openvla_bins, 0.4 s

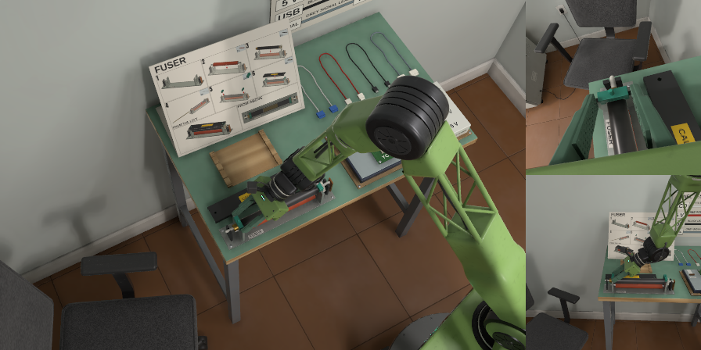R -64 130 1737, -69 60 41, -47 -79 39, 45. Camera 1680, 2 -45 -89

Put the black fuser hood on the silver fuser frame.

137 117 120 128 128 128 149
